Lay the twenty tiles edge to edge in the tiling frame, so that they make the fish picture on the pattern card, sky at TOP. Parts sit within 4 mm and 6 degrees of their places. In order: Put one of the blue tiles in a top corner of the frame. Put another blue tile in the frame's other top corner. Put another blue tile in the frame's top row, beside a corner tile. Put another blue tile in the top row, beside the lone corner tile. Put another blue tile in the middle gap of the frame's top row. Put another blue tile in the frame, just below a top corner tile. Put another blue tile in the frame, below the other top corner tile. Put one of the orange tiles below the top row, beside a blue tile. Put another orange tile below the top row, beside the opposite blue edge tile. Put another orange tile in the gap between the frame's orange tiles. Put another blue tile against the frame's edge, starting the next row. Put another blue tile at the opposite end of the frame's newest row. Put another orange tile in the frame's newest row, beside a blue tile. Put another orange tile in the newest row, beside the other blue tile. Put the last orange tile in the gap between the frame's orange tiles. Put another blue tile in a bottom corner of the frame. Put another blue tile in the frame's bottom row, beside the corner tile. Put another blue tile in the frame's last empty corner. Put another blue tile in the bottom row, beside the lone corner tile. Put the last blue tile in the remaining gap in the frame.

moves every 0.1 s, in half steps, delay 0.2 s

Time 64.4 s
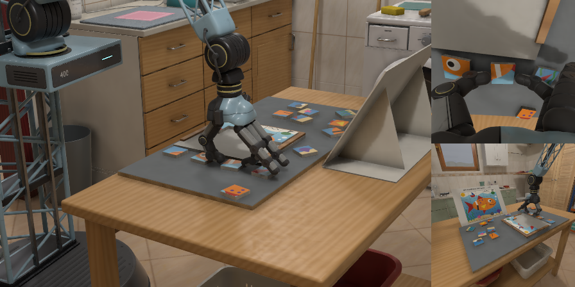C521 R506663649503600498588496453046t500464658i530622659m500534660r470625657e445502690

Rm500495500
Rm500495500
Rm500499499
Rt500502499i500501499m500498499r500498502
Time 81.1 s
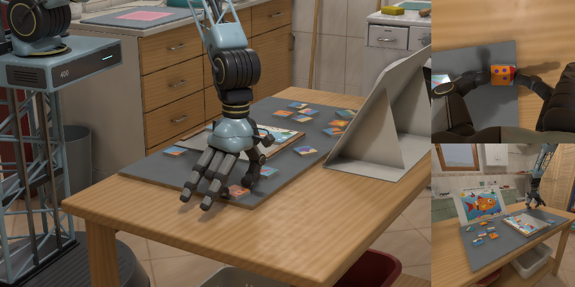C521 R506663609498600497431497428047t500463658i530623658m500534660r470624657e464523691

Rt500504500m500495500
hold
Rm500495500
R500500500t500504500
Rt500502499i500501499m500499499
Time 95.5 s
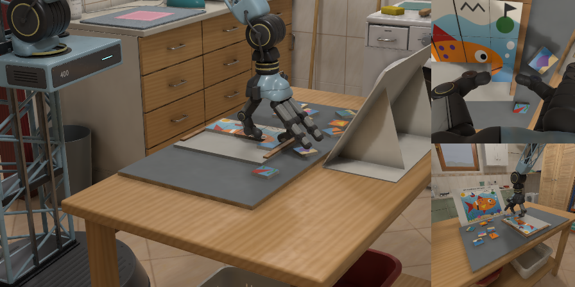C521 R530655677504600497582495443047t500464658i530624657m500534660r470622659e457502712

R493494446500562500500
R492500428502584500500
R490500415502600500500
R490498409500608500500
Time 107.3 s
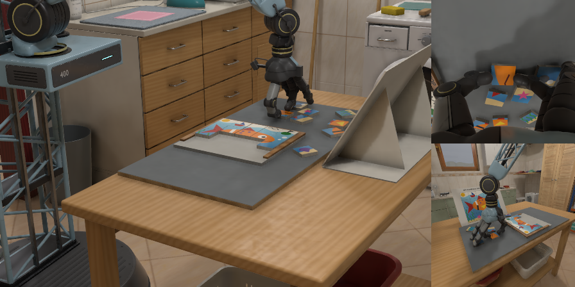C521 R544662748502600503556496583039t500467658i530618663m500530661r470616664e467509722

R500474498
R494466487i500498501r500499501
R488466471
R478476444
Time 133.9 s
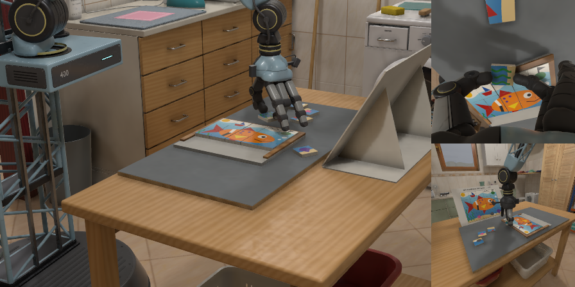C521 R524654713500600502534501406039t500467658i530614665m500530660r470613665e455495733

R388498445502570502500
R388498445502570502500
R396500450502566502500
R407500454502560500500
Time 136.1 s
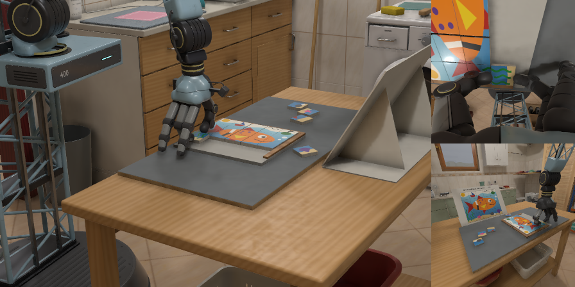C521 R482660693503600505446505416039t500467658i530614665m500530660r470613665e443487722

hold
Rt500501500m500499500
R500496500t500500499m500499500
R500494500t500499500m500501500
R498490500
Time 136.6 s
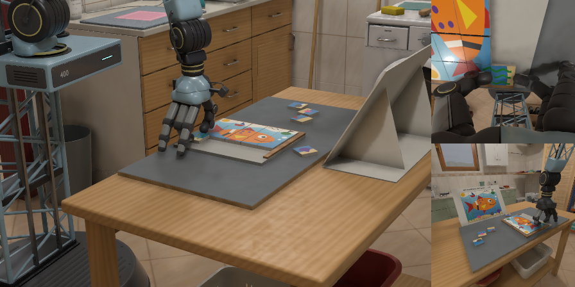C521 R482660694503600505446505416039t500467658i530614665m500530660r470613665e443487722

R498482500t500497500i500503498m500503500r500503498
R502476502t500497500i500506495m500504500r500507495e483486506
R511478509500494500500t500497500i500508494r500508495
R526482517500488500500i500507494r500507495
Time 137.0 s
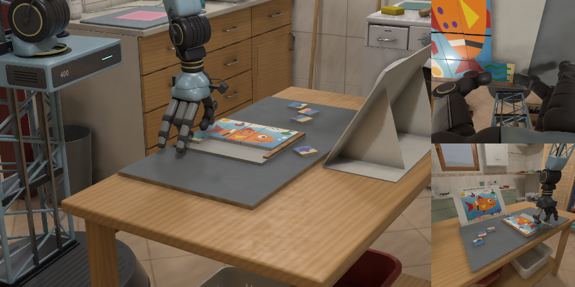C521 R482656694503600505446505416044t500465658i530617664m500532660r470616664e440484724

R551490533498476502500r500504496
R573496551498466502500i500502498r500502498
R591500564498458500500r500504496
R602500571498452500500i500501499r500505496
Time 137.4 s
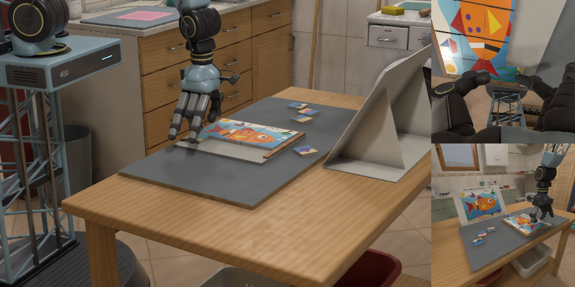C521 R492654701501600504460504408047t500464658i530623658m500534660r470620661e443485730

R607500576498450500500
R608502578498448500500
R607502576498448498500
R607500574498450498500
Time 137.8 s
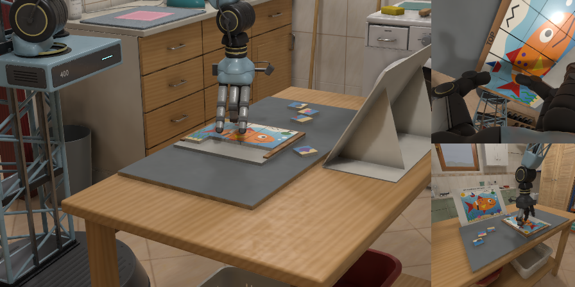C521 R518654719499600502502502400047t500464658i530624657m500534660r470625657e452491738

R607500576498450498500
R607500576499450496500
R607502576499450496500
R605502573498452498500
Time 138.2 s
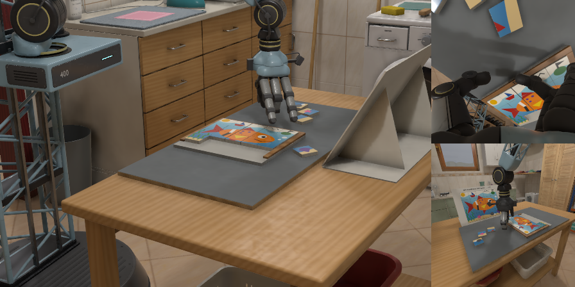C521 R541654735499600500539500408047t500464658i530624657m500534660r470625657e461500745

R596510568498456498500
R582518557499462496500
R556524539501472496500
R533526524502484498500
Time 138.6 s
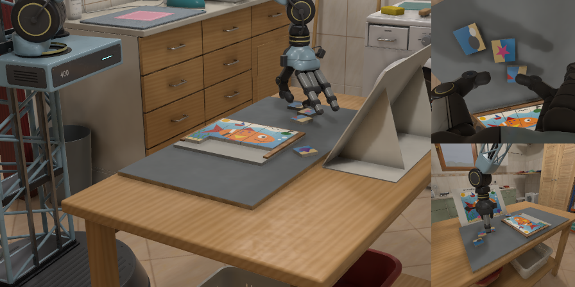C521 R560657749500600499566499425047t500464658i530624657m500534660r470625657e471512750

R515520510500492498500
R504510501
hold
hold
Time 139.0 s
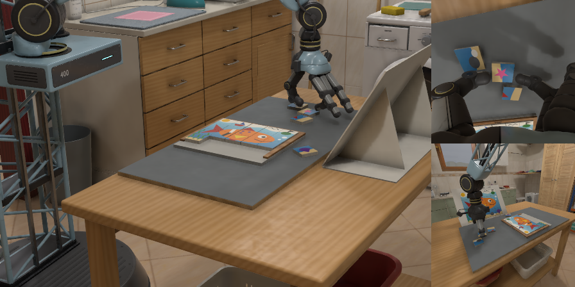C521 R563660751501600498570498429047t500464658i530624657m500534660r470625657e475517751

hold
hold
R500510498
R499520496500502500500
hold
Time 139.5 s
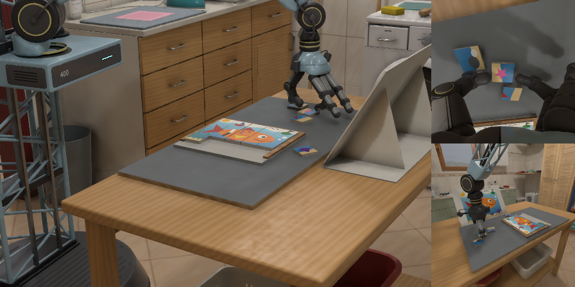C521 R563661751501600499570498428047t500464658i530624657m500534660r470625657e475517750

hold
R498498500
hold
R500500500
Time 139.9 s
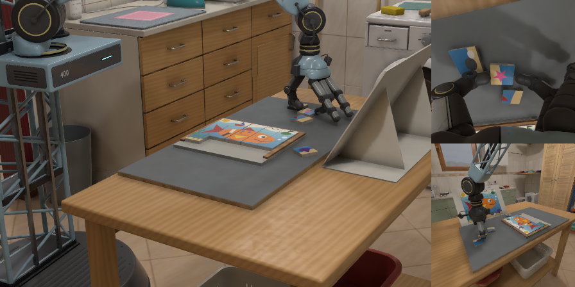C521 R563663750501600499569498428047t500464658i530624657m500534660r470625657e476518750

hold
hold
R500498498
hold
hold
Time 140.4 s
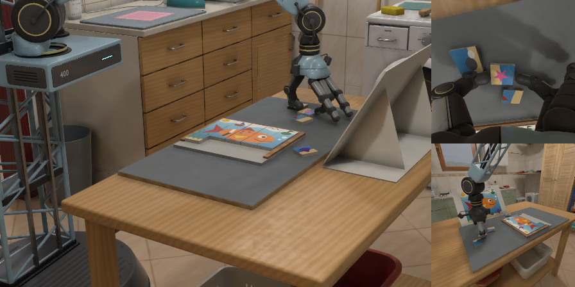C521 R563663750501600499569498428047t500464658i530624657m500534660r470625657e475518750

hold
Rt500501500m500499500
Rt500504500m500496500
hold
Rm500495500
Rt500504500m500496500
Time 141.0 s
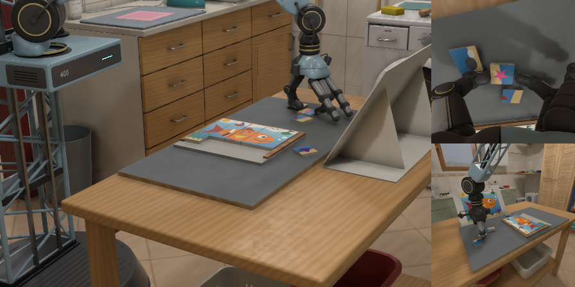C521 R563663750501600499569498428044t500465658i530624657m500532660r470625657e475518750

Rt500502499i500499501m500498499r500499501
Rt500503499i500495504m500498499r500496503
R500500500i500494505r500495504
R500498500i500493505m500497499r500495504
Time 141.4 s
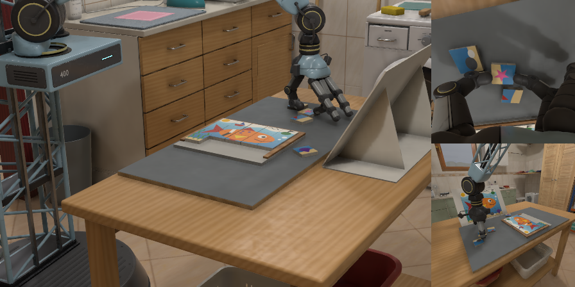C521 R563663750501600499569498428039t500467658i530623658m500530660r470624658e475518750

R500494500i500495504r500493505
R500488500i500495504r500494505
R500480500
R498472498500498500500
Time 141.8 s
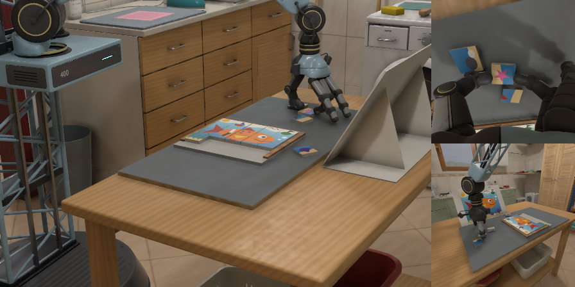C521 R563661750501600499569498428039t500468658i530615664m500530660r470616664e475517750

R489468491500492500500
R477466479500484500500
R458476461500470498500
R438490444500456498500
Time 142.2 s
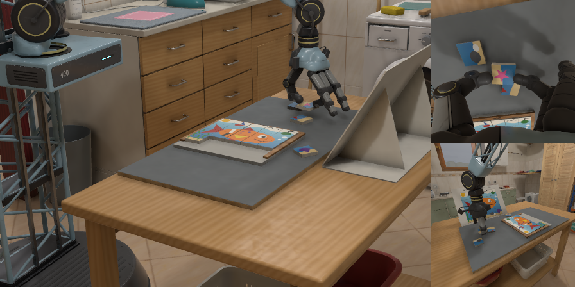C521 R560654747502600498575498434039t500468658i530614665m500530660r470614665e471512748

R419498426500444500500
R408498420500436500500
R406500418500434498500
R408500420500436498500
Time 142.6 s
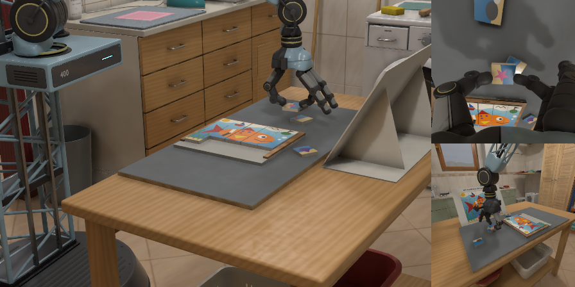C521 R543654732504600499596496473039t500468658i530614665m500530660r470614665e463502735

R415500423502438500500
R419498426502442500500
R424498430500446500500
R427500435500448500500
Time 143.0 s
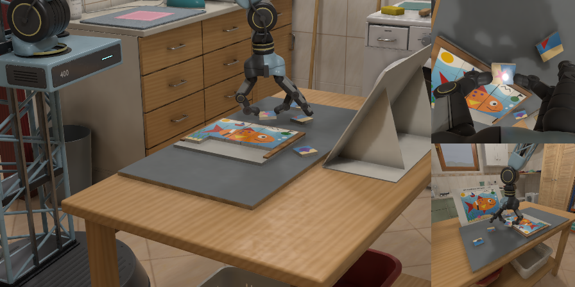C521 R527654717506600501599494513039t500468658i530614665m500530660r470614665e451494717

R429500437502450500500
R431500437502452500500
R433498436502452500500
R433500438502452500500
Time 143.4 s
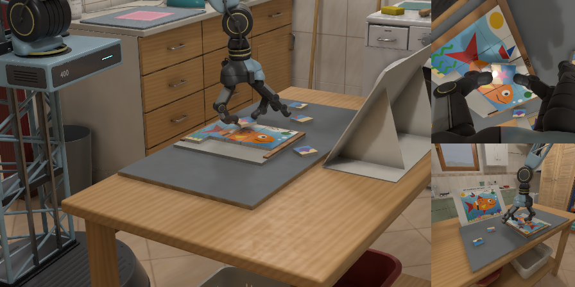C521 R511654703507600503586493550039t500468658i530614665m500530660r470614665e440491702

R433500438502452500500
R436500442502454500500
R449506454502466500500
R468512470502478500500
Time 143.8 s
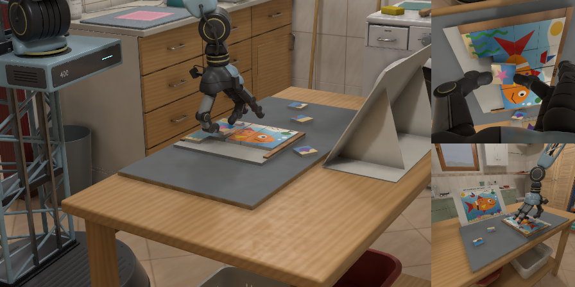C521 R495654689506600506560492579039t500468658i530614665m500530660r470614665e427490688

R484514486
R495508497500498502500
R500504500
hold
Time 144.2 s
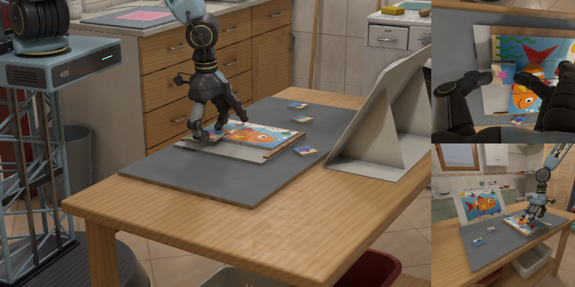C521 R492656686505600508555491583039t500468658i530614665m500530660r470614665e424492683

R498500500500500500500
hold
hold
hold
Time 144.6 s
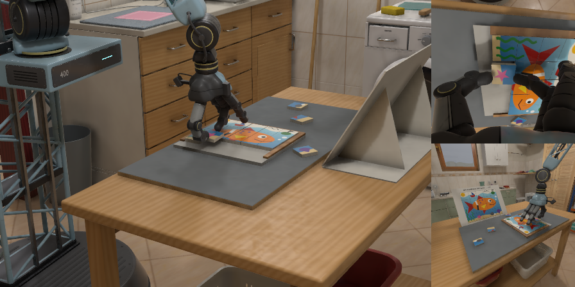C521 R492657686505600508555491583039t500468658i530614665m500530660r470614665e424492683

hold
hold
R500500500
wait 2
R502502500498500498500
R502504498496498499500
R500508498
R500512500
R500514502
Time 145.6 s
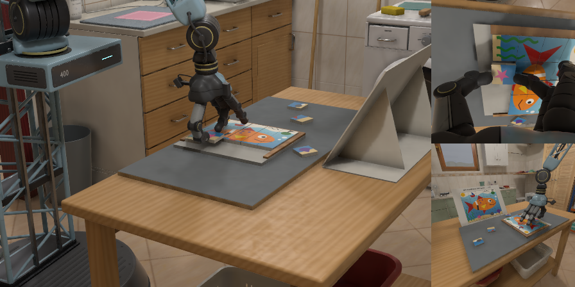C521 R492658686505600506554492584039t500468658i530614665m500530660r470614665e426492684

R500510502
R499506504
R499504504
R499502504
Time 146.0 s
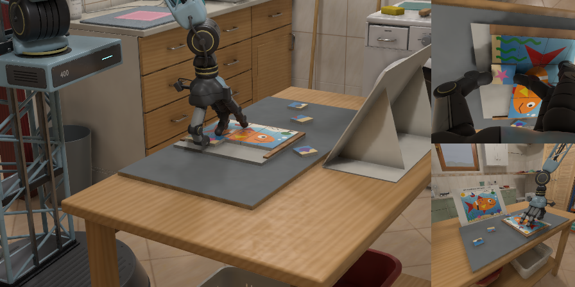C521 R492660687505600506554492584039t500468658i530614665m500530660r470614665e428493684

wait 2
Rt500502500m500498499
R500498500t500501500m500499500
R500494500t500499500m500501500
R500490500
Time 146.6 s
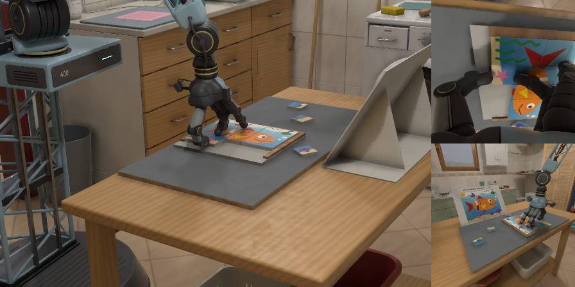C521 R492660687505600506554492584039t500468658i530614665m500530660r470614665e428493684

R500482500t500498500m500502500e484492498
R502476500t500497500i500503497m500503500r500503497
R512476496500496500500t500497500i500507495m500503500r500507495
R527482492500488500500i500508494r500508493
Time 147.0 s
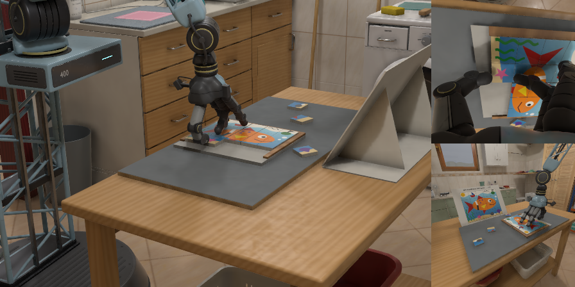C521 R492657687505600506554492584042t500466658i530614665m500531661r470614665e425491684

R551490487502476500500i500507495r500507494
R574498480502464500500i500504497
R595502473502454500500r500503498
R607502471502448500500i500501499
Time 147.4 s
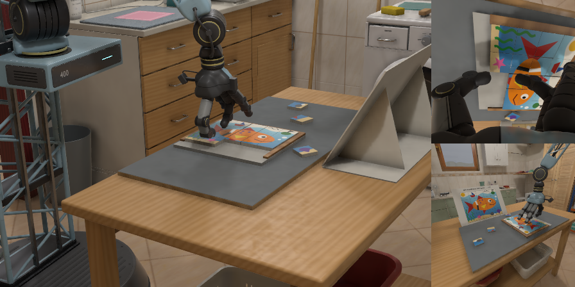C521 R500654685505600507542492590046t500464658i530623659m500534661r470622659e426496679

R611502469502448500500
R611502469502448500500i500502498
R611502471500448500500
R611502471500448498500
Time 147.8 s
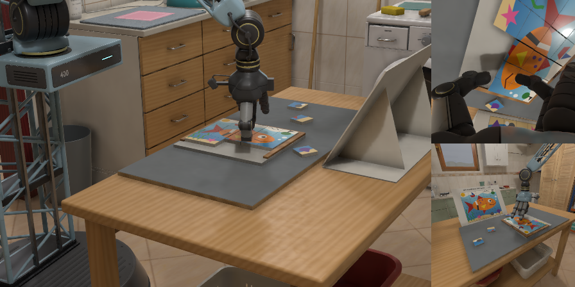C521 R526654677500599510500490599047t500464658i530623659m500534661r470625657e436512668

R601510474500452498500
R586520476500460500500
R560526484500472500500
R537526491498482498500
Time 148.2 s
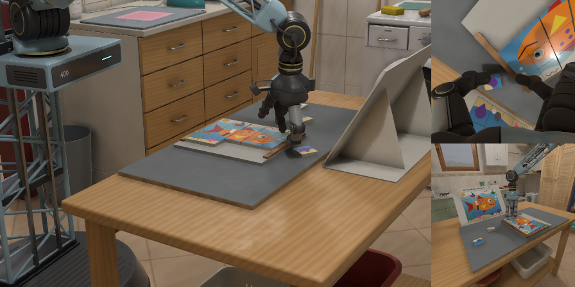C521 R547656671496599510465489593047t500464658i530623659m500534661r470625657e449531665

R516520496
R504510499
R500504500500500498500
R498500500
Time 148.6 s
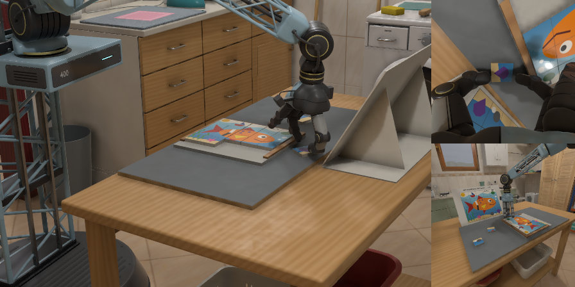C521 R552660670495599509458489590047t500464658i530623659m500534661r470625657e454537665

hold
hold
R500508500
R500518498
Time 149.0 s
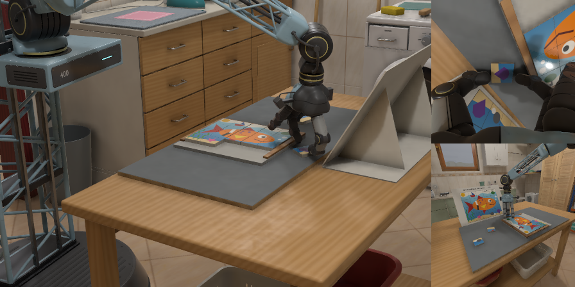C521 R552660670496599510458489590047t500464658i530623659m500534661r470625657e453537665

hold
R498504500
hold
hold
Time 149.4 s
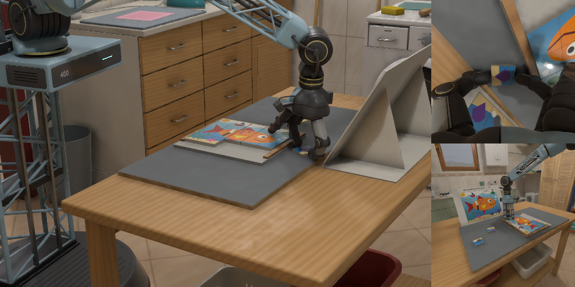C521 R552663670496599510458490590047t500464658i530623659m500534661r470625657e454538665

Ri500502498m500499500
Rt500504500m500496500
hold
Rm500495500
Rt500503499m500498499
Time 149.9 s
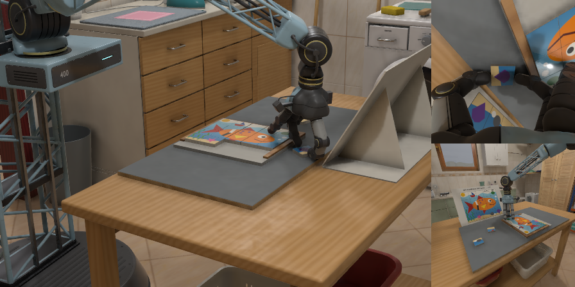C521 R552663670496599510458490590041t500467658i530622660m500531661r470625657e454538665

Ri500500499m500497498r500497502
Rt500503499i500499501r500496503
R500494500i500498501r500496503
R500488500m500497499r500493505
R500480500i500499500r500494505
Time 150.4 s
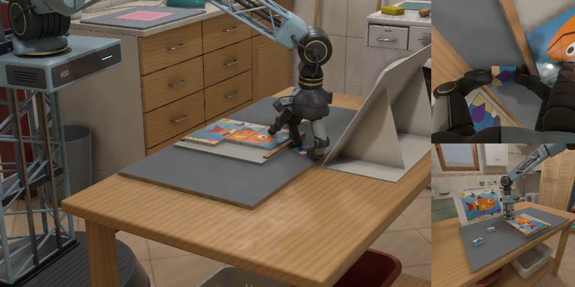C521 R552662670496599510458489590040t500468658i530619662m500530660r470621660e454538665

R498472500500504500500i500495503r500495504
R486466498500516500500
R469466496500530500500e467456496
R440476492498556500500e451438497
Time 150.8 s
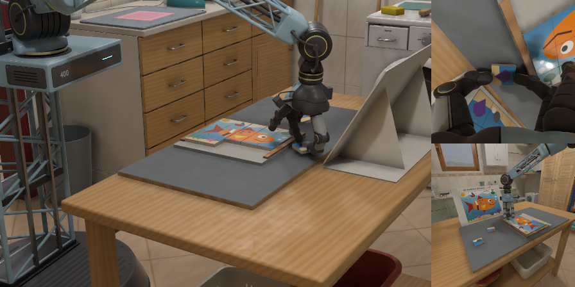C521 R551658670496599510460490591039t500468658i530616663m500530660r470615665e451533665

R416488489498580500500e442422504
R404496491500592500500
R402498489500594500500
R420504491500576502500
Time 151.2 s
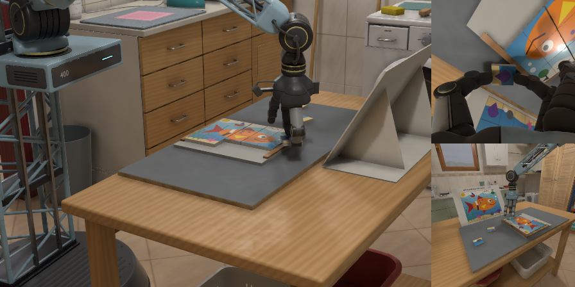C521 R537654668501600509506491599039t500468658i530614665m500530660r470615665e440518667

R445508493500552502500
R471512496500526502500
R490510499500508502500
hold
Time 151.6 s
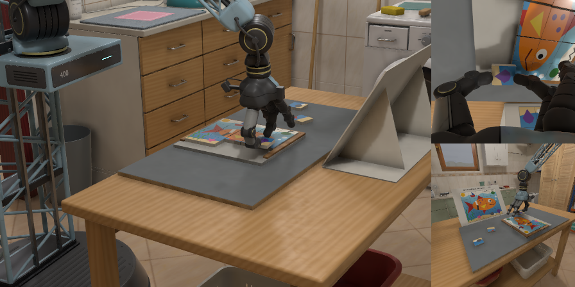C521 R522656667505600507554491583039t500468658i530614665m500530660r470615665e435508671

hold
hold
hold
hold
